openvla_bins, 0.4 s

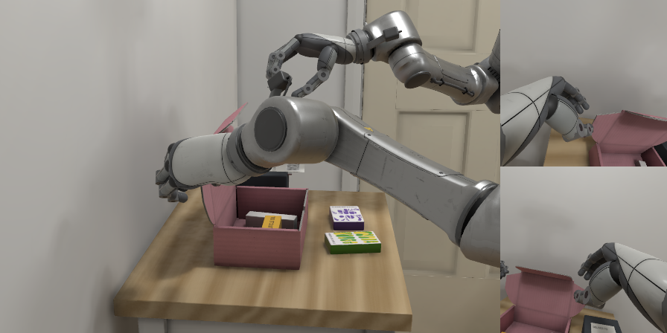R 66 -145 1237, -57 80 -20, -82 -56 9, 30, tips 15 27 134, 25 73 135, 7 74 135, -11 74 132. L -72 17 976, -6 35 94, 100 -2 7, 30, tips 15 -27 134, 25 -73 136, 7 -73 135, -11 -75 132. Camera 449, 0 -96 -27

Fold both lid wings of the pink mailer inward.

109 139 164 84 134 94 73 128 128 128 128 128 128 128 128 128 128 128 128 128 128 128 128 128 128 75 128 128 128 128 128 128 128 128 128 128 128 128
